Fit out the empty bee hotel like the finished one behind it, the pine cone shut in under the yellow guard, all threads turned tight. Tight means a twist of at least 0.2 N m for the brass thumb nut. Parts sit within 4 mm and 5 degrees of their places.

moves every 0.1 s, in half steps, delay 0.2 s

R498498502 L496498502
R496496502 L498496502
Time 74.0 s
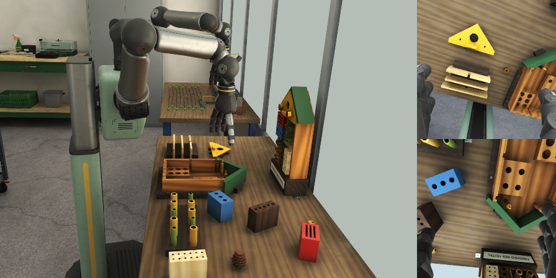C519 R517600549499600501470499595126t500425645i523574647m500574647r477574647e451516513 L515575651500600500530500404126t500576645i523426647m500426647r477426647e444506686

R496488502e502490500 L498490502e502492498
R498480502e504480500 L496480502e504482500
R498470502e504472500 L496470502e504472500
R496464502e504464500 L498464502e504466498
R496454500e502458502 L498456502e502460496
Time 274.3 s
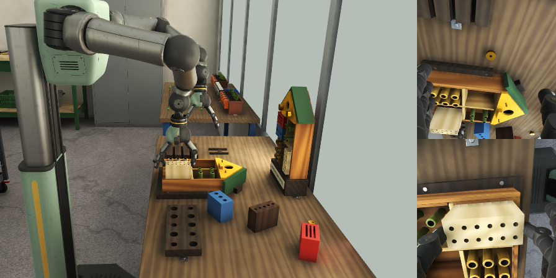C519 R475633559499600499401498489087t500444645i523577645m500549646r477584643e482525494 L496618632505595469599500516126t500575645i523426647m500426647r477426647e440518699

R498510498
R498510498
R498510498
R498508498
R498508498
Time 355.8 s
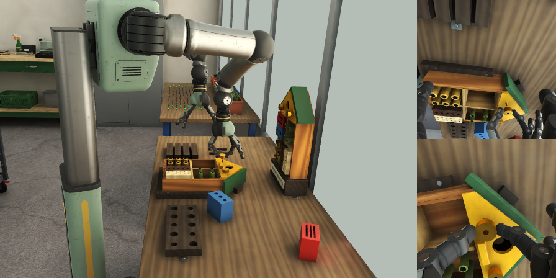C519 R518636594504600500600496503022t500479645i523578644m500518646r477580644e539522536 L495618633506595469599499516126t500576645i523398630m500426647r477398629e433518690

R500506496
R500508496498500502500
R498508496
R498508496
R498508498
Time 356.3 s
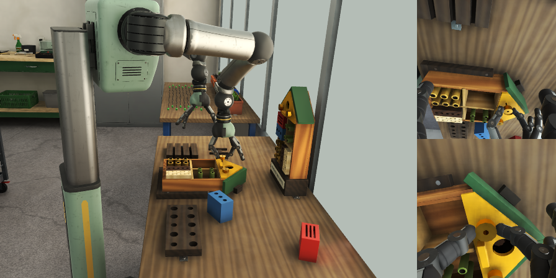C519 R518638594503600499600497503022t500479645i523578644m500518646r477580644e538523537 L495618633506595469599499516126t500576645i523398630m500426647r477398629e433518690

R498504498
R498500498
hold
hold
R500500498500522500500t500508497i500499501m500487496r500499500
R500500498500548500500t500507498m500489497
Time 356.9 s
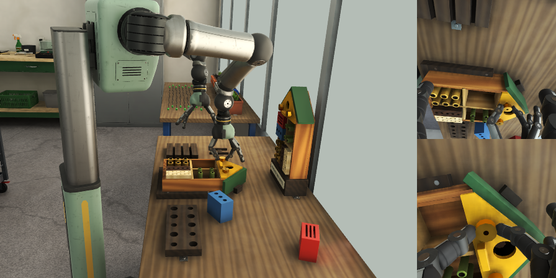C519 R518639593503600499600497503022t500479645i523578644m500518646r477580644e538524537 L495618633506595469599499516126t500576645i523398630m500426647r477398629e433518690

R498500498502576500500t500506498m500491498r500499500
R498500496502600500500t500505498m500492498r500499500
R498500496500612500500i500502499
R498500496500616500500t500504499i500503498m500493498r500502499
R498500498500616500500i500505498r500504498
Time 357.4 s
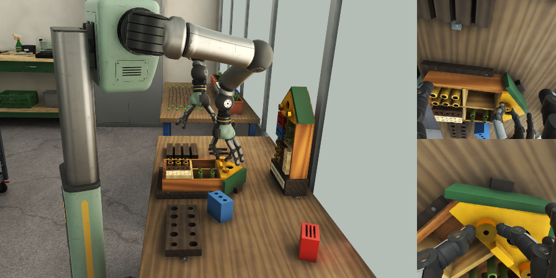C519 R518639593502600498582497443022t500479645i523577645m500519647r477578645e538529534 L495618633506595469599499516126t500576645i523398630m500426647r477398629e433518690

R498500498500614500500i500505498m500493498r500505498
R496500496500614500500i500504498m500494498r500505498e500506496
R498498498500614500500t500503499i500504498m500495499r500505497
R498498498500614500500t500502499i500505497m500496499r500505497e500504496
R496500498500614500500t500501500i500511494r500506496e501508494
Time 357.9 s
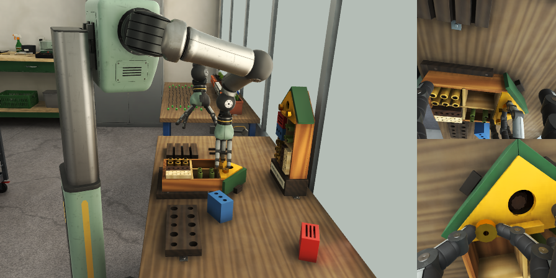C519 R518639593499600497490497401021t500479644i523581644m500518647r477584642e538536531 L495618633506595469599499516126t500576645i523398630m500426647r477398629e433518690

R496500498500616500500i500508495m500496499r500506496e501506494
R496500498500616500500i500506496r500506497e501506492
R498498498500614500500i500504497r500504497
R498500498500614500500i500503498m500497499r500503498e501508492
R498500498500614500500t500501499i500503498r500504497
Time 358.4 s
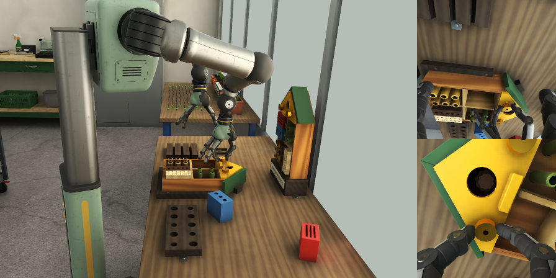C519 R518640593498600499408498460022t500478645i523592638m500518647r477593637e538538529 L495618633506595469599499516126t500576645i523398630m500426647r477398629e433518690

R498498498500614500500i500503498m500498499r500507495e500504496
R498498498500614500500i500503498e500502496
R500498498500616500500t500504499m500496499e498508496
R500500498500614500500t500507498i500497502m500491497r500500499e498506498
R498500498500606500500t500509497i500494504m500489496r500497502e500498502
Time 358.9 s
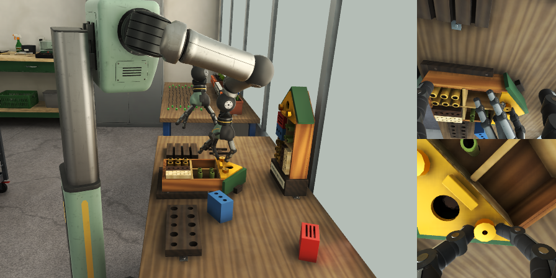C519 R518640594499600502421498561023t500477645i523597634m500518647r477597634e539540527 L495618633506595469599499516126t500576645i523398630m500426647r477398629e433518690

R498498498500568500500t500508498i500493505r500495503
Rt500507498i500493504m500491497r500497502
Ri500493504r500499501
Ri500493504
Rt500505499m500494498r500501499
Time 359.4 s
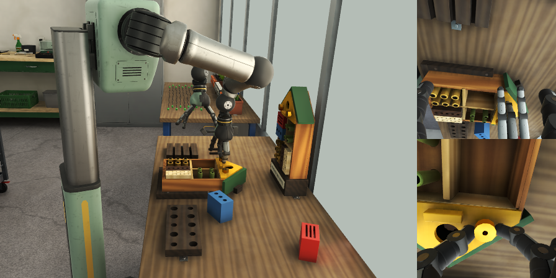C519 R518640594500600502471498596021t500478644i523588640m500517646r477588641e538541526 L495618633506595469599499516126t500576645i523398630m500426647r477398629e433518690

Rt500502500i500501500m500498500
Rt500499500i500504498m500501500r500499500
hold
R498498498502492500500t500499500m500501500
R498494496504454502500i500501499m500501500r500502500
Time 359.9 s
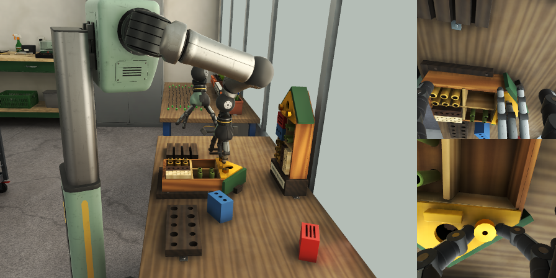C519 R518640594500600502470498596024t500477645i523587641m500518647r477588640e538541526 L495618633506595469599499516126t500576645i523398630m500426647r477398629e433518690

R500492496504414504500t500498500m500503500r500502499e510468499
R502492496502394502500
R500494498502390500500i500504498m500503500r500503499
R498494498500388500500i500509494m500503500r500507495
R500496498500388500500t500501500i500510492r500509493
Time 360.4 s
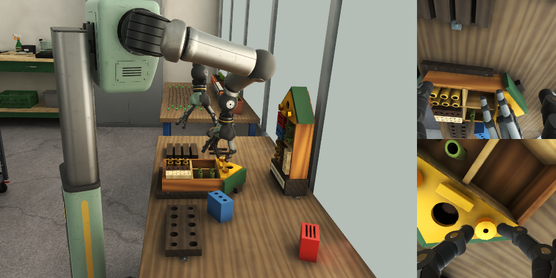C519 R518638594496600503420495559028t500475645i523588640m500521647r477590639e540535527 L495618633506595469599499516126t500576645i523398630m500426647r477398629e433518690

R500496498500388500500t500501500i500509493r500505496e494462534
R498496498500390500500i500507495
R498496498500390500500r500504497
R500498498500388500500i500502499
R498498498500388500500i500501499r500504497e486464535
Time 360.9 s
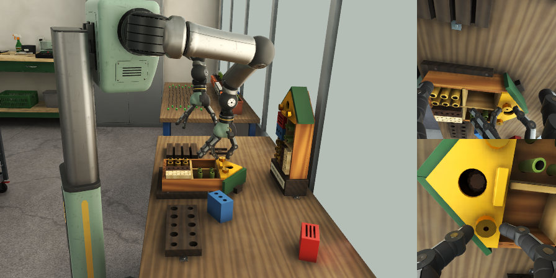C519 R518638594495600497408495461030t500475645i523602630m500523647r477595635e539526534 L495618633506595469599499516126t500576645i523398630m500426647r477398629e433518690

R498498498500390500500r500504496
R498498498500390500500t500499500r500504496
R498498498502390500500
R498498498502388500500e490478519
R498500496500390500500e495496509
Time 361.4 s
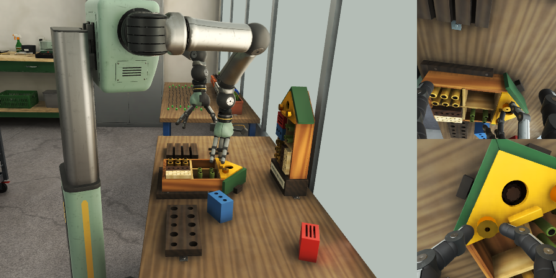C519 R518638594500600494487494401030t500475645i523602629m500523647r477598633e536517543 L495618633506595469599499516126t500576645i523398630m500426647r477398629e433518690

R498502496500390500500e500504504
R496502496500390500500e505518492
R498502498500390500500e510530481
R498502496500390500500e508516487
R500502496500390500500
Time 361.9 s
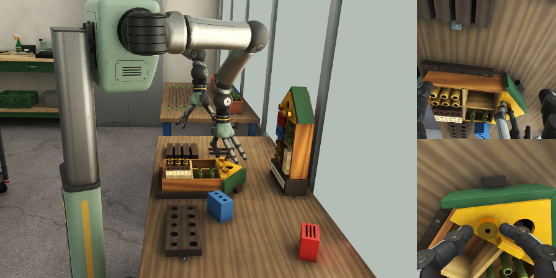C519 R518638593505600496579494439031t500475645i523602629m500523647r477598633e535515544 L495617633506595469599499516126t500576645i523398630m500426647r477398629e433518690

R498500498500396500500
R498498498500434500500
hold
hold
R500500496
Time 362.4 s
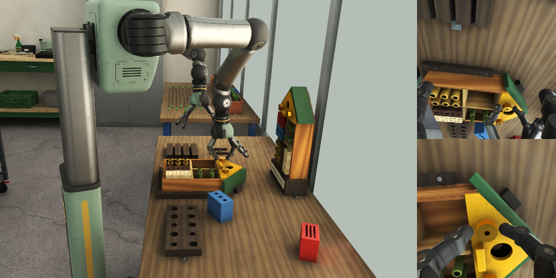C519 R518639594506600500599494514031t500474645i523602629m500523647r477598633e535513544 L495618633506595469599499516126t500576645i523398630m500426647r477398629e433518690

hold
hold
hold
R498498496
hold
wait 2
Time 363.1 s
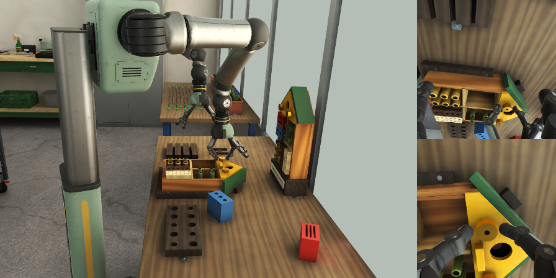C519 R518639593506600500599494514031t500474645i523602629m500523647r477598633e535513544 L495618633506595469599499516126t500576645i523398630m500426647r477398629e433518690

Rt500504500m500497500
Rt500503499m500496499
Rt500510497i500497502m500485495r500502498
R498500498502504500500t500502500i500500499m500498500r500505496
R498500498502522500500t500503500i500500499m500495499r500504496
R498498498500544500500t500511497i500497503m500484494r500502498
R498500496500576500500t500518493i500497503m500473488r500497502
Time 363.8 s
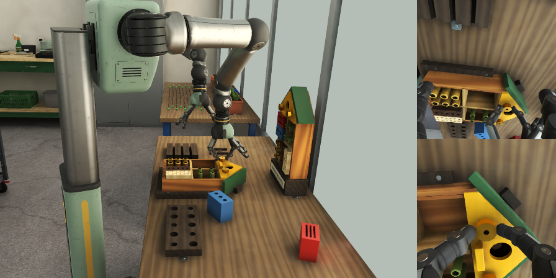C519 R518639593506600500599494513023t500478644i523600631m500519646r477598634e535514544 L495618633506595469599499516126t500576645i523398630m500426647r477398629e433518690

R498498498500602500500t500516494i500494505m500475489r500495504
R498498498500614500500t500514495i500494505m500478491r500495503
R498498498500618500500t500511496i500494505m500481493r500497502
R498498498500618500500t500510497i500493505m500483494r500498501
R498498496500618500500t500509497i500493504m500485495
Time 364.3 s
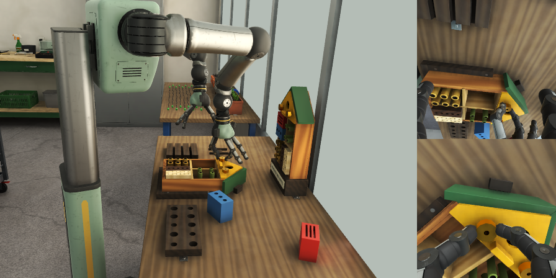C519 R518639593505600497582494442019t500481644i523596634m500518645r477591638e537521541 L495618633506595469599499516126t500576645i523398630m500426647r477398629e433518690

R498498496500616500500t500508497i500493504m500486495
R498500498500616500500t500507498i500493504m500487496r500503498
R498500498500618500500i500493504m500489496
R498500496500618500500t500506498i500493504m500489497e502526478
R498500496500618500500m500490497
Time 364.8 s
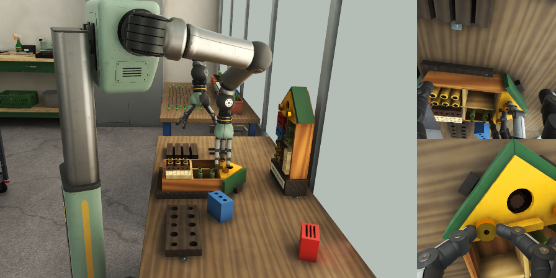C519 R518639593499600494486494401020t500480644i523586641m500518646r477585643e538531535 L495618633506595469599499516126t500576645i523398630m500426647r477398629e433518690

R500500496500616500500t500506498i500496502m500491497
R498500496500618500500t500505498m500492497e502520480
R498500496500618500500i500499500
R498500498500616500500t500505499m500493498r500504497e502510486
R498500496500618500500m500492498e503502488
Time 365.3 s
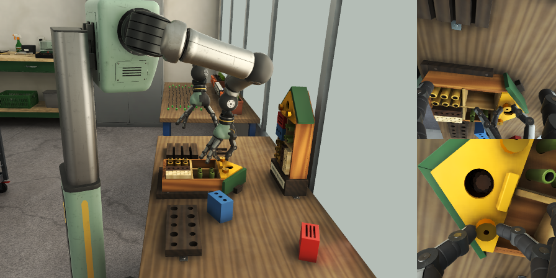C519 R518639593495600498406495467020t500480644i523579645m500518646r477585642e538538529 L495618633506595469599499516126t500576645i523398630m500426647r477398629e433518690

R498500496500618500500t500507498m500490497
R498500496500618500500
R498500496500616500500t500506498m500492497r500504497
R498500496500610500500t500505499m500493498
R498500496500568500500t500504499i500501499r500505496
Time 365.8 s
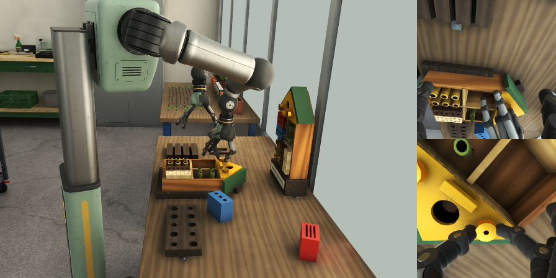C519 R518639593496600504427495568020t500480645i523578645m500518646r477584643e539542523 L495618633506595469599499516126t500576645i523398630m500426647r477398629e433518690

R500500496500524500500i500502499m500493498r500506496
R500500498500504500500i500503499r500507496
Ri500503499m500494498r500507495
Rt500502499m500495499r500504497e504490504
Rt500501500i500499500m500498500r500498501
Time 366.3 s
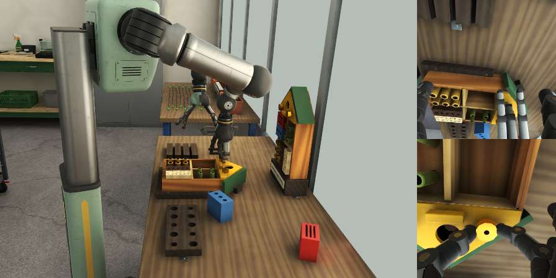C519 R518639593498600505471495596021t500480645i523580644m500518646r477586642e537547521 L495618633506595469599499516126t500576645i523398630m500426647r477398629e433518690

R498498498500498500500t500499500i500498501m500501500r500496503e503488506
Re501490506
R498498498500492500500t500499500r500496503
R498498498500456500500t500499500m500501500r500498501e505478513
R500496498500414500500t500497500i500503498m500503500r500502499
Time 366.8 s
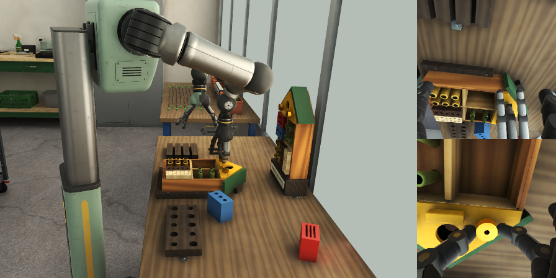C519 R518639593498600505470495595023t500479645i523580644m500520646r477587641e538544522 L495618633506595469599499516126t500576645i523398630m500426647r477398629e433518690

R500494498500394500500t500497500
R500494498500390500500r500502499e504464523
R500496498500388500500i500508495r500506496
R500494500500388500500i500511493r500510492
R498496500500390500500i500512493
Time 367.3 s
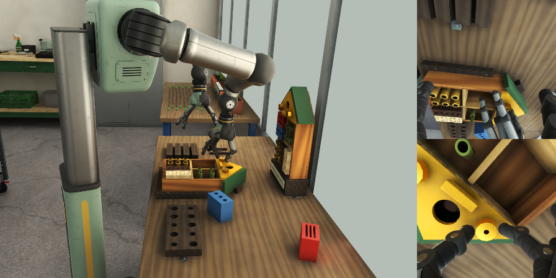C519 R518639593496600502414495551029t500476645i523582643m500523646r477587641e540537526 L495618633506595469599499516126t500576645i523398630m500426647r477398629e433518690

R498496498500390500500i500509494r500505496
R498498498500390502500i500507495
R498498498500390502500i500507494r500511491
R498498498502390500500
R498498498502390500500i500504497r500508493
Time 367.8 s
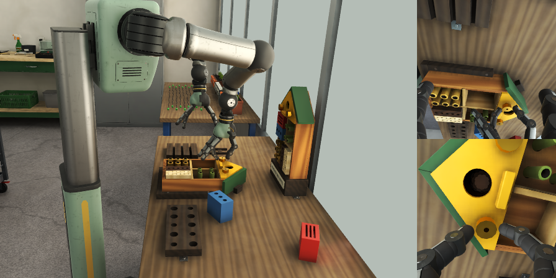C519 R518638593496600496413494451030t500475645i523596634m500523646r477592638e539529534 L495618633506595469599499516126t500576645i523398630m500426647r477398629e433518690

R498498498500388500500
R496498498500388500500r500501499
R498498498502388500500
R498500498502390500500
R498500498500390500500e490478521
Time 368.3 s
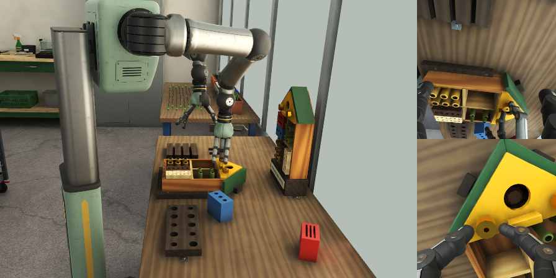C519 R518638593500600494498494400030t500475645i523603629m500523646r477602630e536520541 L495618633506595469599499516126t500576645i523398630m500426647r477398629e433518690

R498500496500390500500e500504500
R498502496500390500500e510526479
R498502496502390500500e508514487
R498502496502390500500
R498500498500394500500
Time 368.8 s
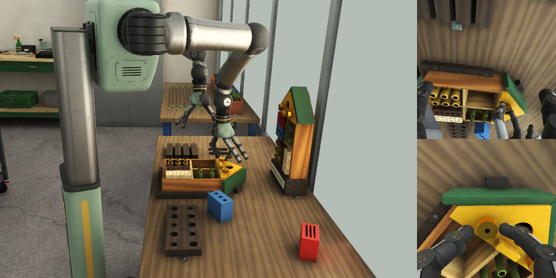C519 R518639593505600497585494447030t500475645i523602629m500523646r477603629e536518542 L495617633506595469599499516126t500576645i523398630m500426647r477398629e433518690

R498500498500434500500
R498500498500476500500
hold
R500498496
hold
